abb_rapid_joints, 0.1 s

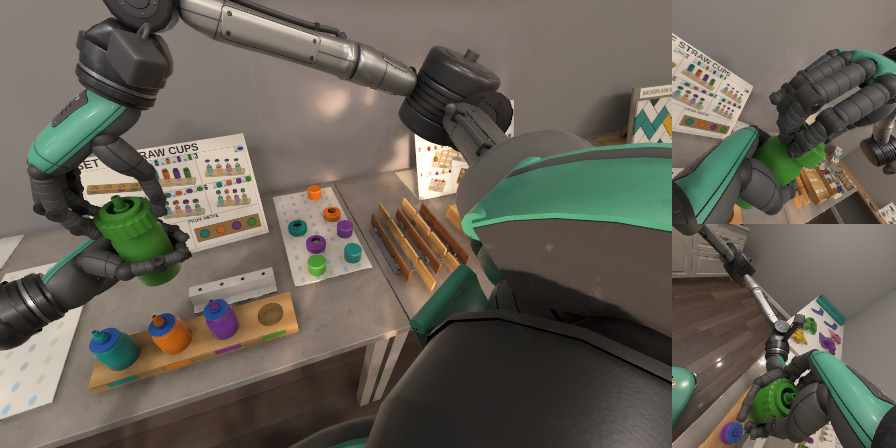R joints 94 48 -73 110 106 -71 -12, 408 -47 398, 0 0 -100, 26 97 0, 51, tips 14 10 124, 21 75 125, 5 78 125, -12 71 122, -28 88 109. L joints 50 40 -62 104 131 -33 15, 395 -83 333, -55 -83 -12, -84 55 1, 11, tips 16 -27 122, 20 -58 123, 5 -48 121, -12 -55 120, -28 -68 109. Torso joints 388. Base. Head -44 42. Camera 66 -59 612, 52 -51 -68, -70 -72 1
T_ROB_R: MoveAbsJ [93.6,47.8,-73.0,109.8,106.0,-70.8,-11.7], vmax, fine, tool0;
T_ROB_R: g_MoveTo 51.3;
T_ROB_R: Set_thumb [13.6,10.3,124.4];
T_ROB_R: Set_index [20.6,75.4,125.2];
T_ROB_R: Set_middle [4.7,77.8,124.9];
T_ROB_R: Set_ring [-12.1,71.3,121.5];
T_ROB_R: Set_little [-27.6,88.4,109.5];
T_ROB_L: MoveAbsJ [49.6,40.3,-62.2,104.0,131.4,-33.5,15.1], vmax, fine, tool0;
T_ROB_L: g_MoveTo 10.7;
T_ROB_L: Set_thumb [15.7,-26.9,122.1];
T_ROB_L: Set_index [20.5,-57.8,122.9];
T_ROB_L: Set_middle [4.9,-47.6,121.1];
T_ROB_L: Set_ring [-12.3,-54.6,120.2];
T_ROB_L: Set_little [-28.2,-68.3,108.9];
Set_torso [388.2];
Set_base [0.0,0.0,0.0];
Set_head [-44.3,42.5];

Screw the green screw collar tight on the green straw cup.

T_ROB_R: MoveAbsJ [98.7,49.5,-77.8,118.5,89.9,-68.7,22.4], vmax, fine, tool0;
T_ROB_R: g_MoveTo 35.9;
T_ROB_R: Set_thumb [17.2,25.7,123.4];
T_ROB_R: Set_index [20.2,69.1,124.3];
T_ROB_R: Set_middle [5.1,72.1,123.6];
T_ROB_R: Set_ring [-12.2,70.0,121.3];
T_ROB_R: Set_little [-27.8,89.8,108.7];
T_ROB_L: MoveAbsJ [49.4,41.1,-62.8,105.0,130.5,-31.0,16.2], vmax, fine, tool0;
T_ROB_L: g_MoveTo 0.0;
T_ROB_L: Set_thumb [18.2,-54.1,113.8];
T_ROB_L: Set_index [20.1,-46.7,119.6];
T_ROB_L: Set_middle [4.2,-46.8,121.0];
T_ROB_L: Set_ring [-11.9,-51.4,119.1];
T_ROB_L: Set_little [-27.1,-65.8,108.7];
Set_torso [390.6];
Set_base [0.1,0.0,0.0];
Set_head [-44.2,42.5];
